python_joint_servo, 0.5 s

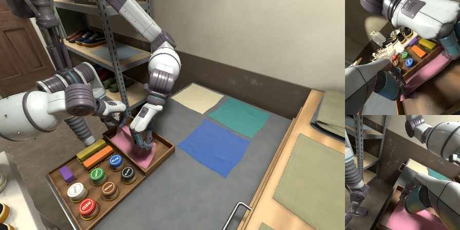R joints 2 36 -31 127 53 -73 -33, 296 -59 87, -13 2 -99, 20 98 -1, 0, tips 23 66 148, 30 81 153, 6 65 152. L joints 42 29 -64 104 61 -60 -48, 485 -80 88, 17 -4 -99, 20 98 0, 0, tips 24 -56 152, 30 -76 153, 6 -61 155. Torso joints 563. Base. Camera 804 -412 606, -39 66 -64, 87 50 -2
right.servo_j([0.030, 0.624, -0.540, 2.220, 0.919, -1.275, -0.583])
right.gripper.move(0.000)
right.move_thumb(0.023, 0.066, 0.148)
right.move_index(0.030, 0.081, 0.153)
right.move_middle(0.006, 0.065, 0.152)
left.servo_j([0.726, 0.505, -1.109, 1.821, 1.071, -1.052, -0.830])
left.gripper.move(0.000)
left.move_thumb(0.024, -0.056, 0.152)
left.move_index(0.030, -0.076, 0.153)
left.move_middle(0.006, -0.061, 0.155)
torso.move(0.563)
base.move(0.000, 0.000, 0.000)

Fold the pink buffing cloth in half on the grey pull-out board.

right.servo_j([0.033, 0.626, -0.538, 2.230, 0.921, -1.282, -0.574])
right.move_thumb(0.023, 0.071, 0.145)
right.move_index(0.030, 0.075, 0.151)
right.move_middle(0.006, 0.063, 0.151)
left.servo_j([0.724, 0.511, -1.105, 1.832, 1.071, -1.045, -0.832])
left.move_thumb(0.024, -0.075, 0.143)
left.move_index(0.030, -0.066, 0.150)
left.move_middle(0.006, -0.052, 0.150)
